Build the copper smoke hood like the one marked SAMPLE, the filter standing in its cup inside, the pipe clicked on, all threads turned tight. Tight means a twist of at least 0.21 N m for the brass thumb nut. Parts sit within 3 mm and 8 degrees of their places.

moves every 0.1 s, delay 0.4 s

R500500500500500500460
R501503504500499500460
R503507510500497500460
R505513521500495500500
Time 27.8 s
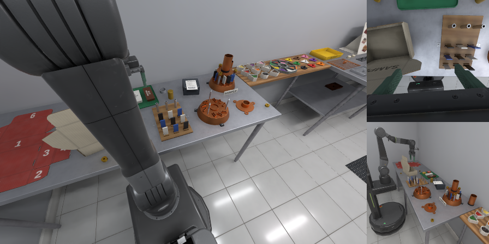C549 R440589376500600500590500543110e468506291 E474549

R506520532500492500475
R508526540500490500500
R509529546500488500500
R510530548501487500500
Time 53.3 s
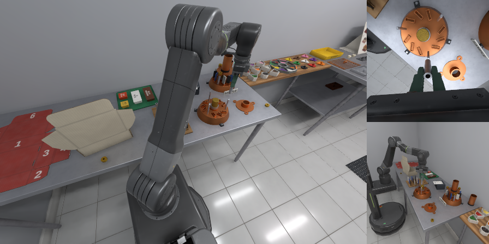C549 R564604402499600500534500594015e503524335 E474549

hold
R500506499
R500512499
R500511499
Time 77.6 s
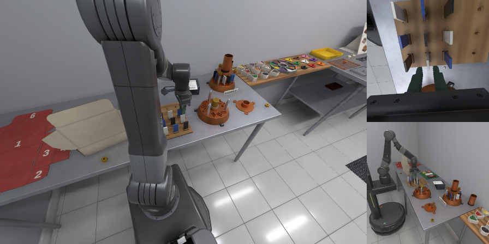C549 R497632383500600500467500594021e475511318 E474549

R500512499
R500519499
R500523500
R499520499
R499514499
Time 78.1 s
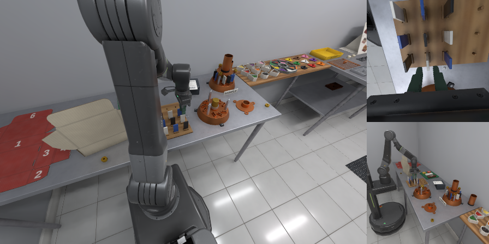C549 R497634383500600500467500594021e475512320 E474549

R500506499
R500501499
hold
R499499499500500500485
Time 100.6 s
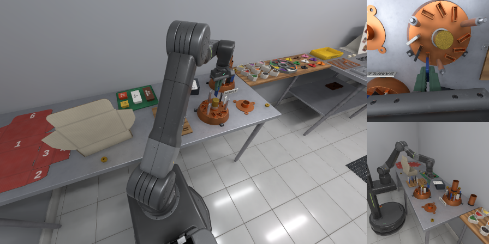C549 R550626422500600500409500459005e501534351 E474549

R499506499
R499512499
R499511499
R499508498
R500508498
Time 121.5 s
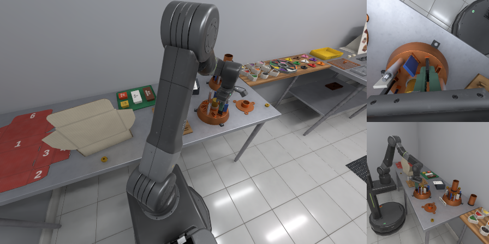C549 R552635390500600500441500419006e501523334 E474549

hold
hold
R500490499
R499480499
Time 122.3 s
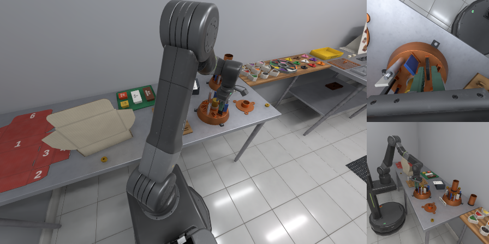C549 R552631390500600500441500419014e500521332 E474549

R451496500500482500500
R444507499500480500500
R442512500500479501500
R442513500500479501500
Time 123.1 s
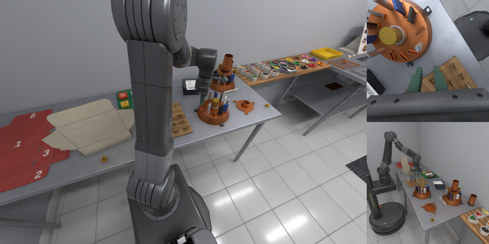C549 R521622390500600500479500402022e484513322 E474549

R450511500501482501500
R458509499501485501500
R470506499500489500500
R481504499500493500500
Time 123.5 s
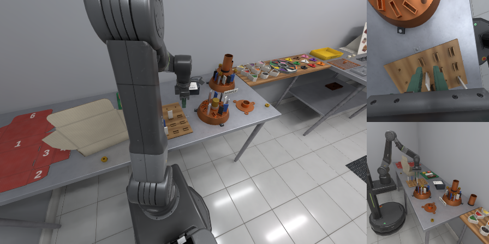C549 R492628391500600500515500401022e473512321 E474549

R491502500500497501500
R498500500500499501500
hold
hold
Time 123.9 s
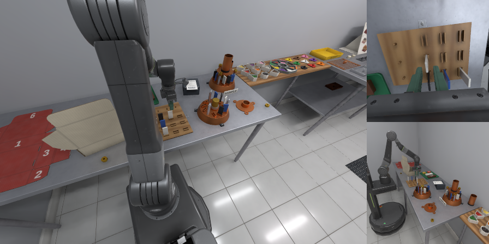C549 R479632391501600500532500405022e468512321 E474549

hold
hold
R500506499
R500513499
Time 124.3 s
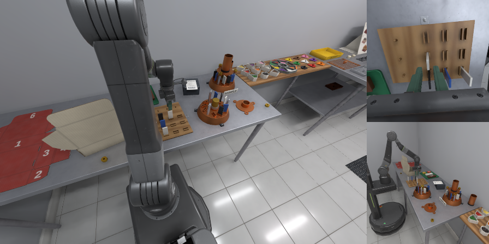C549 R478632391500600500533500406022e468512322 E474549

R500520499
R500523499
R500520499
R499513499
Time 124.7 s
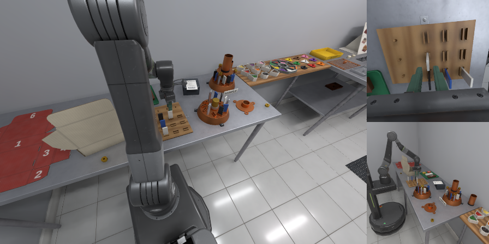C549 R478635391500600500533500406022e468513324 E474549

R499506499
hold
hold
R500499499500500500484
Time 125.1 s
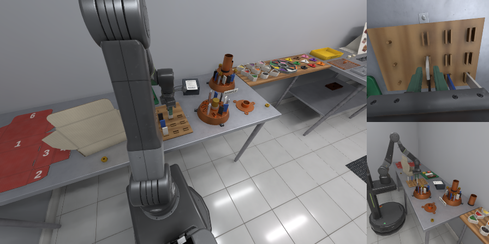C549 R478643391500600500533500406022e468516329 E474549

hold
hold
hold
hold
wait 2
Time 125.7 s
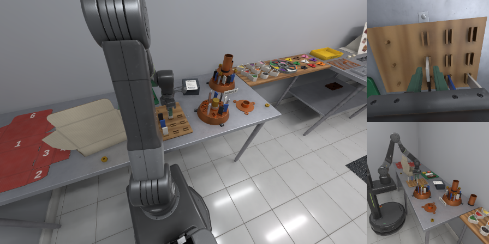C549 R478644391500600500533500406012e467516330 E474549

hold
R500491499
R502480500
R509471503500502500500
R518467508500504500500
R533472515500507500500
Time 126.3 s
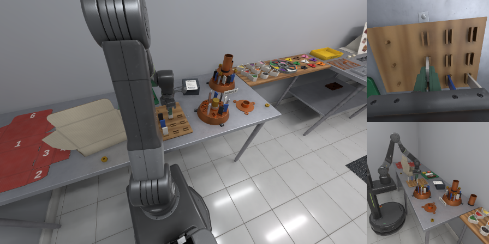C549 R478643391500600500533500406005e468516329 E474549

R546480521500510500500
R553485525500512499500
R554486525500512499500
R554485524500512499500
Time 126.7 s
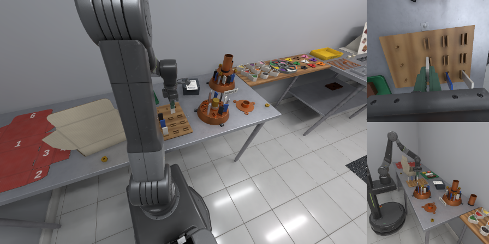C549 R484631394500600500529500404005e470513324 E474549

R553485524501512500500
R551486523501512500500
R548489522500511499500
R537500517500509499500
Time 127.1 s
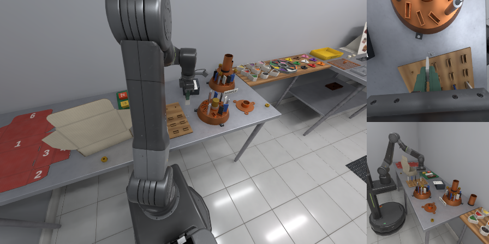C549 R507624404500600500511500401005e478516330 E474549

R525512511500506499500
R513517505501503499500
R504516501501501500500
R499509499
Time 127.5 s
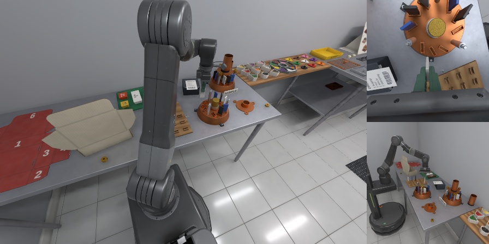C549 R529619415500600500494500400005e488522339 E474549

hold
hold
hold
R500505499
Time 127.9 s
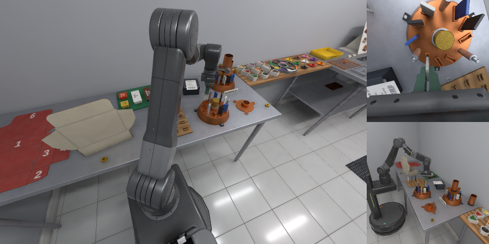C549 R534626417500600500490500401005e492527344 E474549

R500510499
R499510499
R499507498
R499505498
R500505499
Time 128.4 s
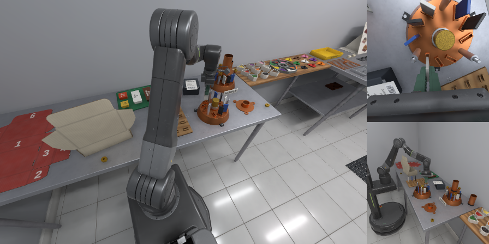C549 R534628417500600500490500401005e493528345 E474549

R500506499
R500507499
R499504499
R499501499
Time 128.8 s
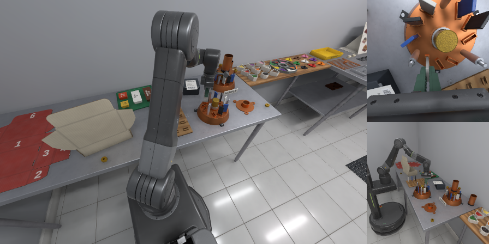C549 R534632417500600500490500401005e493528346 E474549

hold
hold
R499500499500500500510
R499500499500500500509
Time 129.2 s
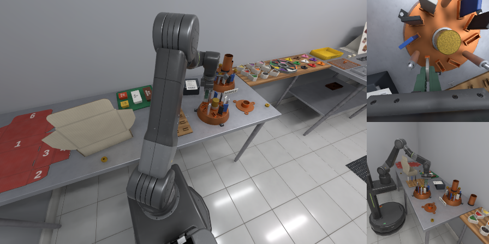C549 R534634417500600500490500401005e493529347 E474549

hold
hold
hold
hold
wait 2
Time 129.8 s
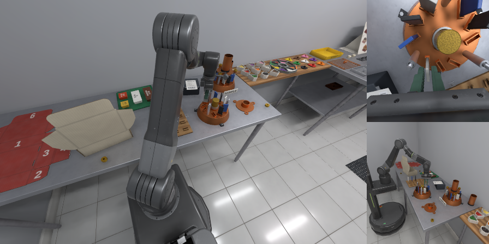C549 R534635417500600500490500401014e493529347 E474549

R500490498
R500481498
R499470498
R496465496500499500508
R488472488500498500500
R479484479500496500500
R470496471500494500500
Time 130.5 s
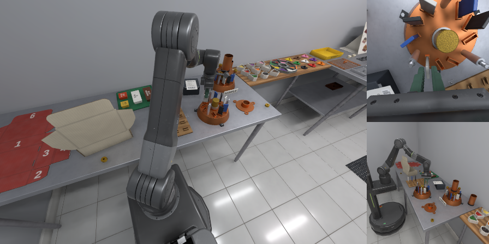C549 R534629417500600500490500401014e492527344 E474549

R463505465500492500500
R459509461500491500500
R458509459500492500500
R458509459500492500500
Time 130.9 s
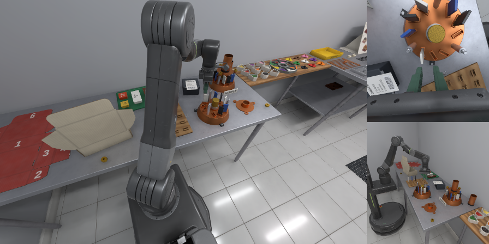C549 R527619411500600500495500400022e487520335 E474549

R458509459500491500500
R458509459500491500500
R458509460499492501500
R458509460499492501500
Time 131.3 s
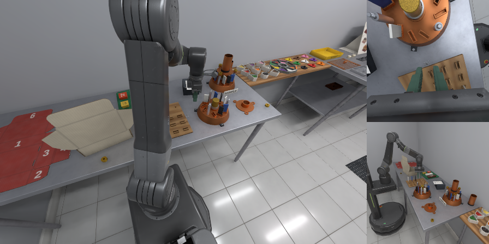C549 R512623396500600501506500400022e480514325 E474549

R459509461500491500500
R463508464500492500500
R468507470500494501500
R477505479499495501500
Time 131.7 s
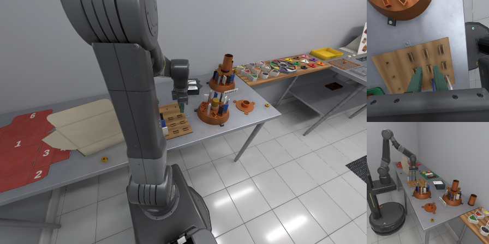C549 R491628377500600500520500402022e472508308 E474549

R486503486
R493501494500499500500
hold
R500500500
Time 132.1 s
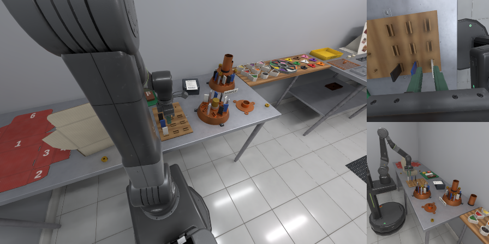C549 R477631364500600501530501405022e470506299 E474549

hold
hold
hold
hold
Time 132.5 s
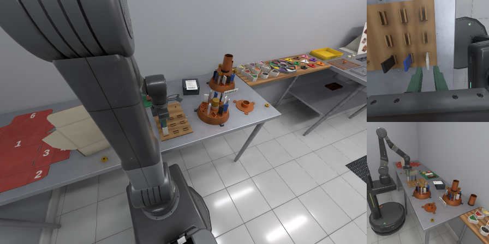C549 R473632360501600500533500406022e469506297 E474549

R500500500
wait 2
R500506500
R500514500
R500520500
R500523500
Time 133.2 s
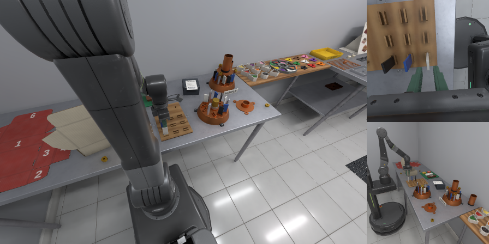C549 R473632360500600500533500405022e469506297 E474549

R500520499
R500514499
R500507500
hold
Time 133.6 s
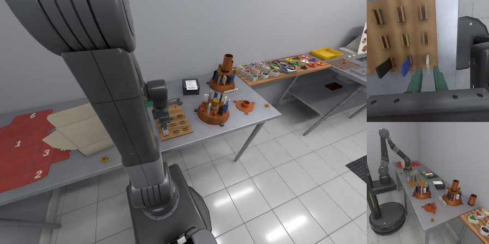C549 R473639361500600500533500405022e468507302 E474549

hold
R500499499500500500484
hold
hold
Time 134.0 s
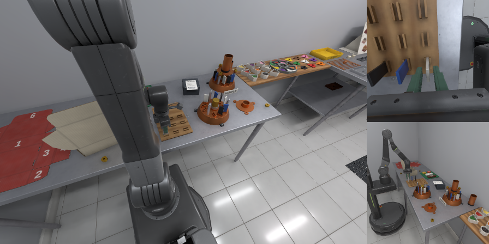C549 R473644360500600500533500405022e467509309 E474549

hold
hold
hold
hold
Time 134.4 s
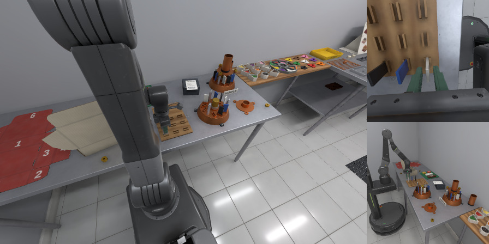C549 R473644360500600500533500405016e467508309 E474549

hold
R500491500
R501481500
R508473499500504500500
R518469499500509500500
R534473498500517500500
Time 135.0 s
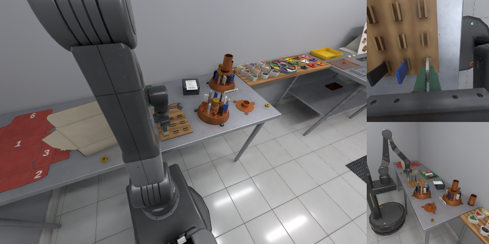C549 R473644360500600500533500405005e467508309 E474549

R547481498500524500500
R555486499500528500500
R557487502500530499500
R557487507499531499500
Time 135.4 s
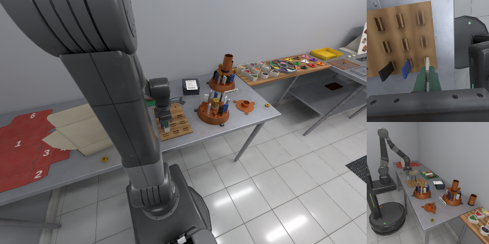C549 R477633360500600500526500404005e470506298 E474549

R556487513499531499500
R553487521500531499500
R549487528500532499500
R545488535500531499500
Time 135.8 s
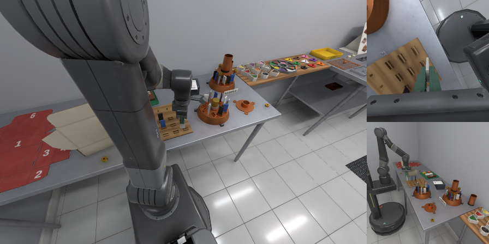C549 R502625360499600500481500402005e475506297 E474549

R542489539500530499500
R538492538500528499500
R533498535500524500500
R523511526501518500500
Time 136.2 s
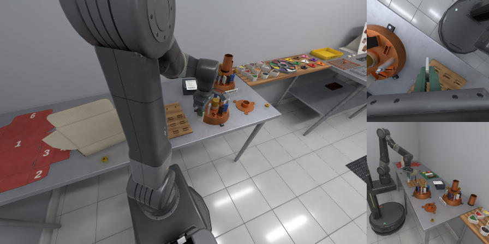C549 R523620368499600500442500418005e481508306 E474549

R514523516501512499500
R506523507
R502518502
R500509499500500500500
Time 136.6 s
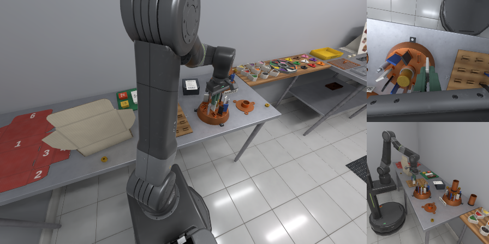C549 R540617385499600499414499449005e490514321 E474549

R499502499
hold
hold
hold
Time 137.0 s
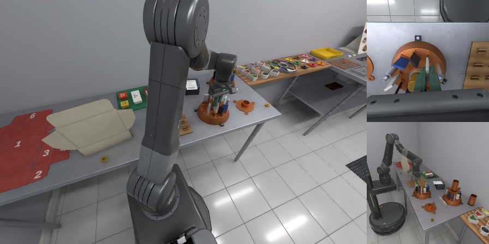C549 R544626389500600500409500459005e495518328 E474549

hold
hold
R499499499
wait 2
R499506499
R499512499
R499512499
R499508499
R499508499
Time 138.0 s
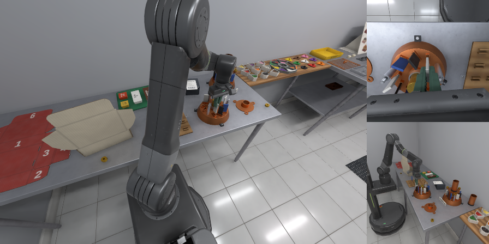C549 R544627389500600500409500459005e495518329 E474549

R499509499
R499506499
hold
hold
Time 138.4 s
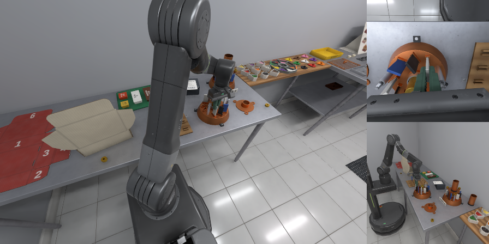C549 R544632389500600500409500459005e496519331 E474549

R500500499500500500510
R500500499500500500509
hold
hold
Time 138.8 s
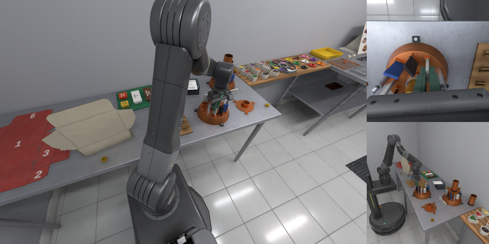C549 R544635389500600500409500459005e496520332 E474549

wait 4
R499491500
R499481500
R497469499500499500500
R494462499500497500508
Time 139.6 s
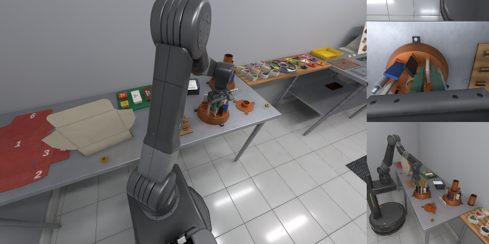C549 R544635389500600500409500459014e496520332 E474549

R483466498500491500500
R472476497500485500500
R459492497500479500500
R449504497500474500500
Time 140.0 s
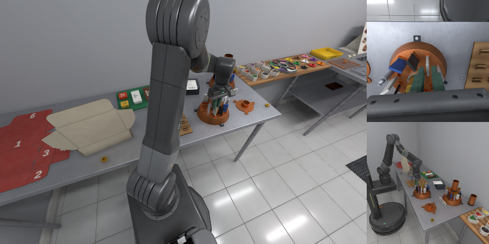C549 R543625389500600500409500458014e493517326 E474549

R444510497500471500500
R444512497500470501500
R444512497500470501500
R443512497500470500500
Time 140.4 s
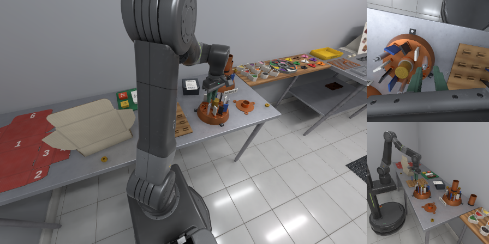C549 R532617389500600500420500440022e487513321 E474549

R443512497500470500500
R444512497500471501500
R445512497500471501500
R446512496500472501500
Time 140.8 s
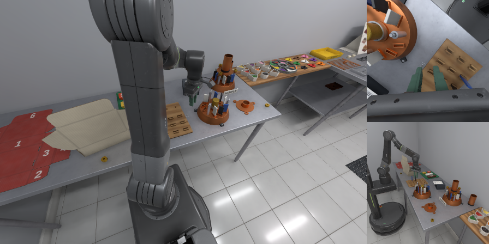C549 R508622388500600500455500411022e478511317 E474549

R453510497500475501500
R462508498500480501500
R473505499501486501500
R483503499501491500500
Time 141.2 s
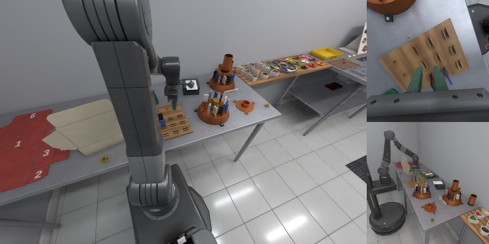C549 R483628387501600500498500400022e470511316 E474549

R492501499500496500500
hold
R500500499
hold
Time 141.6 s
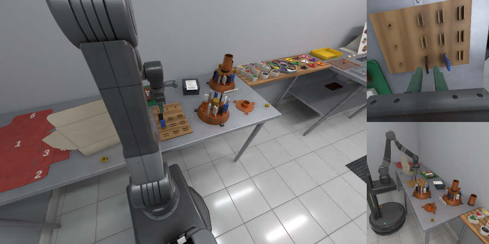C549 R465632386500600500531500405022e464511317 E474549

hold
hold
hold
R501499500
hold
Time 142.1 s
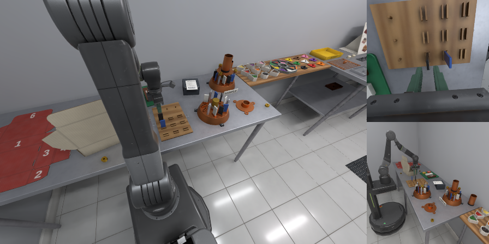C549 R464632386500600500533500405022e464511317 E474549

hold
R500500499
hold
R500503499
R500509499
R500516499
R500522499
R500522500
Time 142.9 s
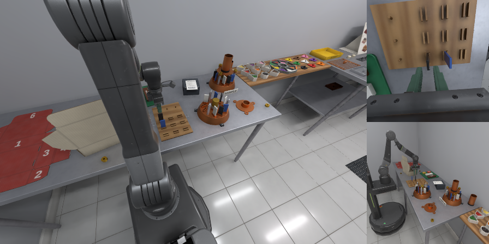C549 R464632386500600500533500405022e464511318 E474549

R500517499
R500510499
hold
hold
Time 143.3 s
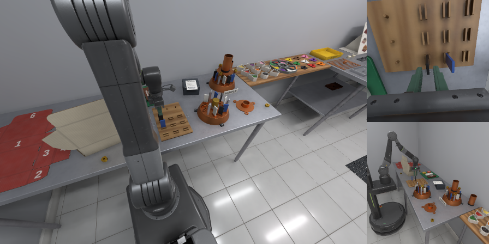C549 R464640386500600500533500405022e462514324 E474549

R500499499500500500484
hold
hold
hold
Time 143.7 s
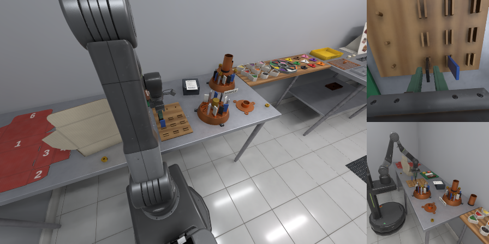C549 R464644386500600500533500405022e462515326 E474549

hold
hold
R500491499
R501481500
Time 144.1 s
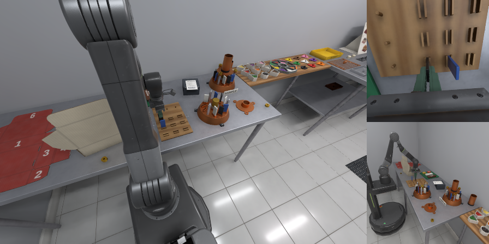C549 R464644386500600500533500405005e462515326 E474549

R508472502
R517469505
R532474510500499500500
R545481515500498500500
R552486518500498500500
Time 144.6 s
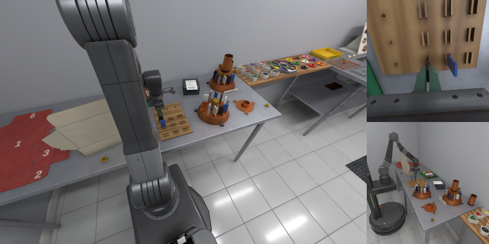C549 R465639386500600500533500405005e463513321 E474549

R554488518500498500500
R554488518500498499500
R554488518500498499500
R554488519500497499500
